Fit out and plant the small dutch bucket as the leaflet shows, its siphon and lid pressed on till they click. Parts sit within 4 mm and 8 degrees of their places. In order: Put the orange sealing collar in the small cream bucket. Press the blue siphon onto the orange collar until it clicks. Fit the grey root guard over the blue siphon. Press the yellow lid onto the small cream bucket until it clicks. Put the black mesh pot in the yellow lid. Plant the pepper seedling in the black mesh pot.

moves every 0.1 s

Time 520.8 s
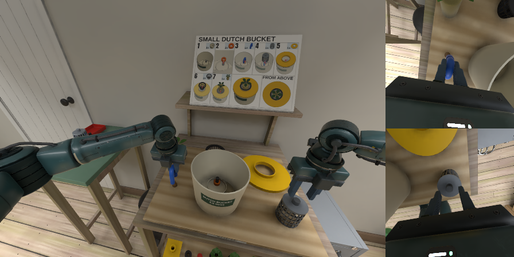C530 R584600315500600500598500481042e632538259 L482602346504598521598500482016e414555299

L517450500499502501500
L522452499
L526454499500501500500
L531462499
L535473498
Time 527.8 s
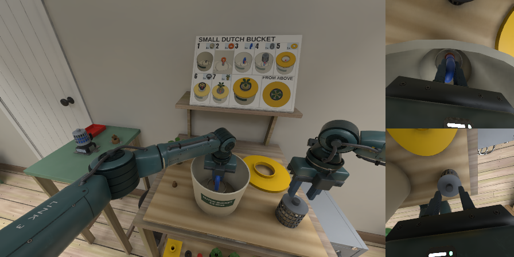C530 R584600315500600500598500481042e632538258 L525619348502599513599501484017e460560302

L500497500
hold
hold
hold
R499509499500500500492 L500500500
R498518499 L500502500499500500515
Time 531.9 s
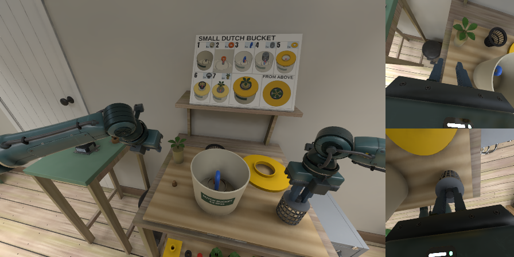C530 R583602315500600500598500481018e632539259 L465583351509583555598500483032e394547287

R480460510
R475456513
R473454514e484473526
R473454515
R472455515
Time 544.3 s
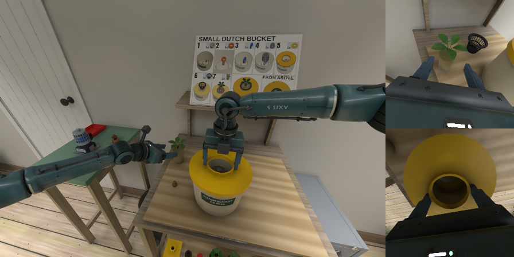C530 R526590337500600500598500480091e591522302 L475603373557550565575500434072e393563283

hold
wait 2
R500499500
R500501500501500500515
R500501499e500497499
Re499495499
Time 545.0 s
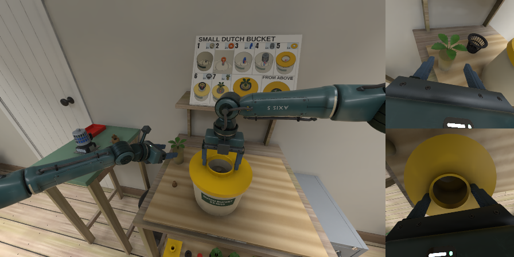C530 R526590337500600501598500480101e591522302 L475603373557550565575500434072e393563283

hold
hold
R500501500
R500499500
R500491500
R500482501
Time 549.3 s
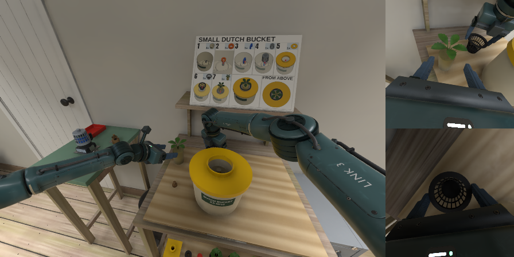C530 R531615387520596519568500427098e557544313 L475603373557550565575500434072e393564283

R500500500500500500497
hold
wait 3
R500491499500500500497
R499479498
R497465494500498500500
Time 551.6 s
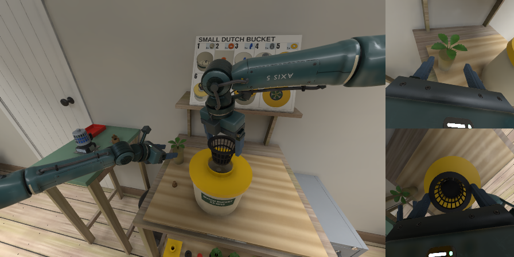C530 R526569337520596519568500427095e583505297 L475603373557550565575500434072e393564283

hold
hold
hold
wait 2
R500510500
R499520500500501500500
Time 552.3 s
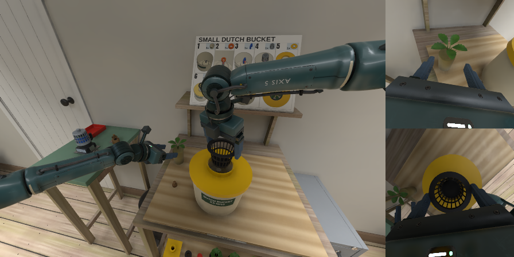C530 R526573337520596519568500427095e583506298 L475603373557550565575500434072e393564283

R499526500
R499528500
R500527500
R500522500
R500516500
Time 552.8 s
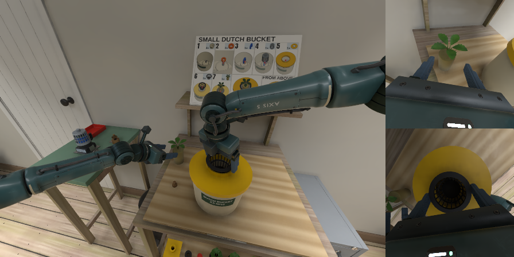C530 R526586337520596519568500426095e582512302 L475603373557550565575500434072e393564283

R500511499e499502501
R500506499e499499500
hold
hold
hold
R500500500500500500514 L503506508
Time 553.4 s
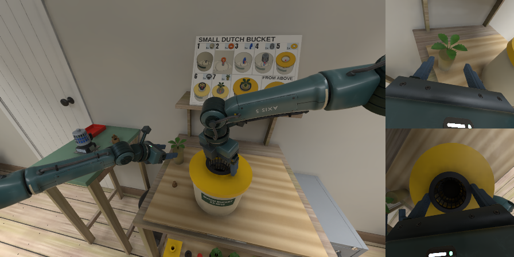C530 R526588337520596519568500426095e582513302 L475603373557550565575500434072e393564283

L507512515499500500497
L513515520
R501498501 L516516521500500500497
R501490501 L514513517
R501482500 L509509511500499500497
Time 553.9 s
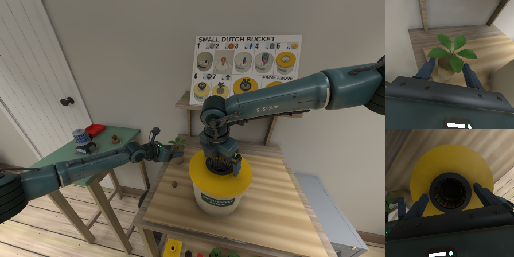C530 R526587337520596519568500426109e582512302 L481611383557550565575500434066e404566291

R506478498 L504504505
R516478497 L501501502500500500497
R531486495
R544496493 L500500500500500500497
R550501491e543504475
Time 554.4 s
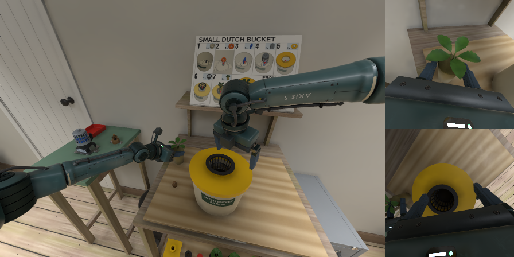C530 R539578335520596519568500426109e595510295 L482612384557550565575499434057e406566292

R551503491 L500500500500500500497e500497501
R551507490 Le500496501
R551510490 L500499500500500500497
R549510491
R545509491
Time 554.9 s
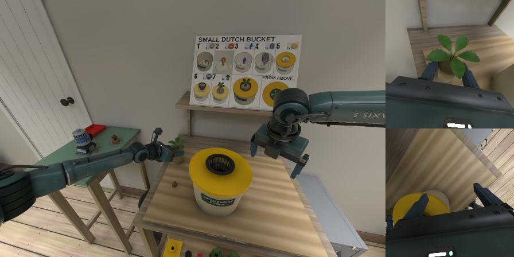C530 R567582329519596519568501427109e618518278 L482612384557550565575499434052e406565292

R535507493e524524476 L500500500501500500497
R524505496e516521484
R513503498e508510491
L499500500500500500497
hold
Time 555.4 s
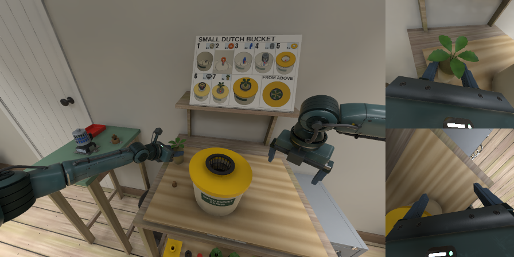C530 R578585327520596519568500427109e625526270 L482612384557550565575500434050e406566292

hold
L501491500500500500497
L502481498
L507471492
L513464485500499500497
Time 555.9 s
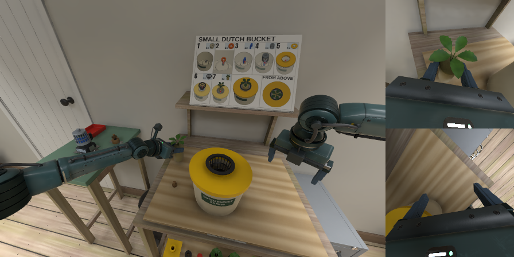C530 R578585327520596518568500426109e625526270 L483604383557550565575500434047e404563292

L518458481e495488500
L519457480500499500500e497484502
L519455480500499500497
L519456480500499500500
L520457478
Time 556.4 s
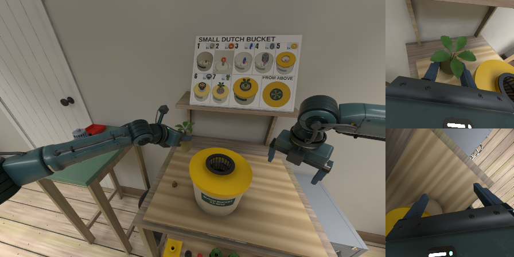C530 R578585327520596518568500426109e625526270 L494581372555550567577500436045e403556292

L522461475
L526467471500500500497
L530474467e514488509
L533482464500501500500e517488510
L534488463
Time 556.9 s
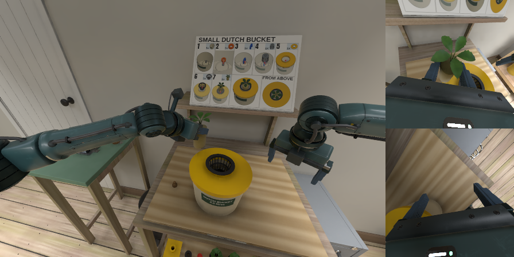C530 R578585327520596518568500426109e625526270 L509564355555550567577500436043e408548297

L533494463500502500497
L531497465
L523501473
L515505482499501499500
L507507492
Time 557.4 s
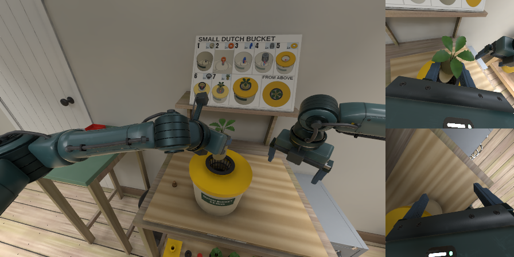C530 R578584327520596519568500426109e625526270 L523563339556550566576500435041e419549301

R500500500 L502507498500501500497
hold
hold
hold
hold
hold
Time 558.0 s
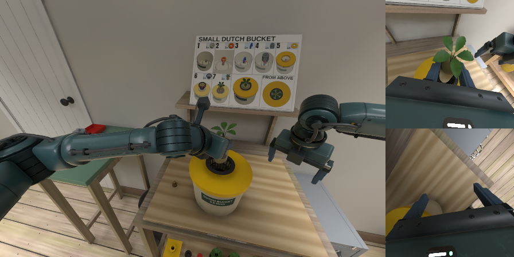C530 R578584327520596518568500426109e625526270 L524565339557550565575500434040e419550301

L500506499500499500497
L501514498
L501519497501500500500e500509499
L500520499
L500522500
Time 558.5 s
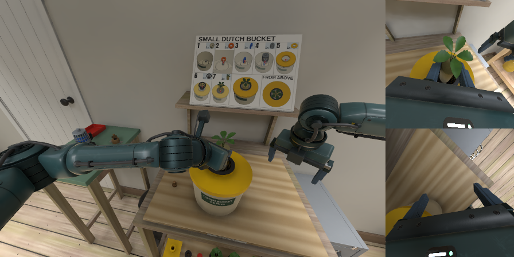C530 R578584327520596518568500426109e625526270 L524573338556550566576501435039e419554301

L500522500
L500519500
L500515500
L499513500
L500509500
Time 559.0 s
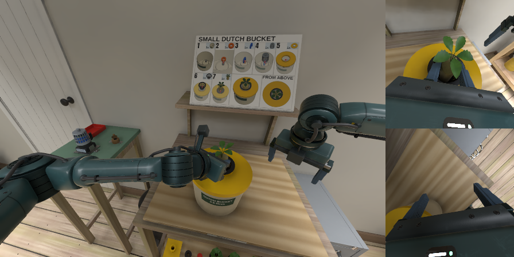C530 R578584327520596519568500426109e625526270 L524583338556550566576501435038e419561299

L500504500
hold
hold
L500500500500500499529
hold
hold
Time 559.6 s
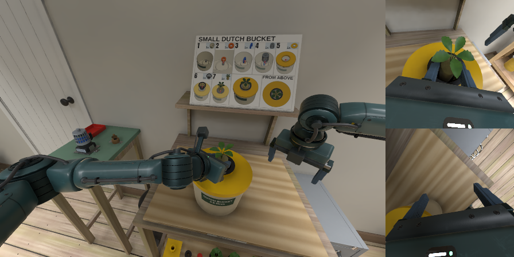C530 R578584327520596519568500426109e625526270 L524583338557549566576500435048e419562299

hold
hold
hold
hold
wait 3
L497498497
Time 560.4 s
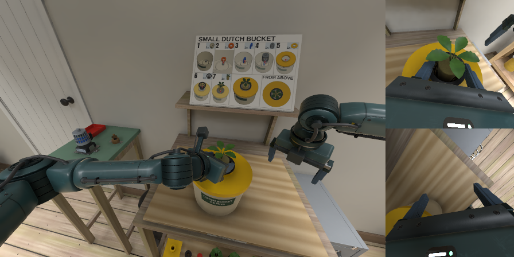C530 R578584327520596518568500426109e625526270 L524583338557550566576500435067e419562299

L493494492
L487488486e488490497
L483483480
L482478479
L485471483
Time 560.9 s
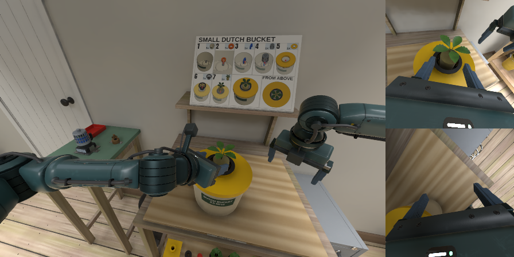C530 R578585327520596518568500426109e625526270 L516575329557549566576500435067e412558297

L489466489499500501500
L493464492
L496468495e497476501
L497475497e498479501
L498485499
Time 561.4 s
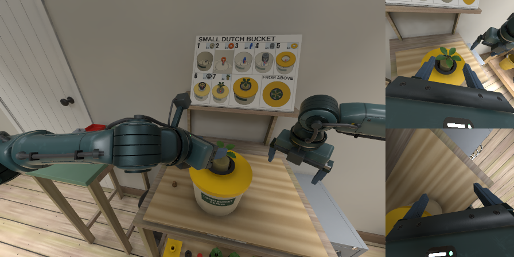C530 R578584327520596519568500426109e625526270 L513557325556550565576500435067e409545297

L499493500
hold
hold
hold
hold
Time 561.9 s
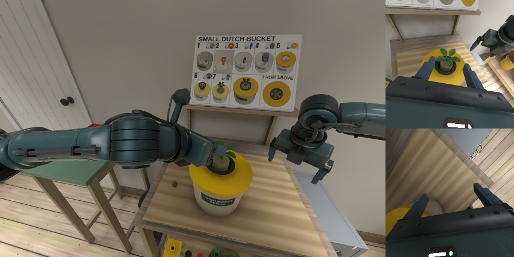C530 R578584327520596519568500426109e625526270 L513557325556550565576500435067e409544297

hold
hold
hold
hold
hold
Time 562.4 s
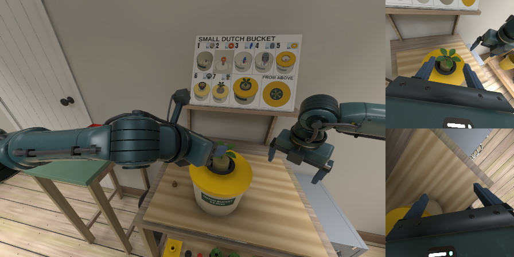C530 R578584327520596519568500426109e625526270 L513557325556550565576500435067e409544297

done
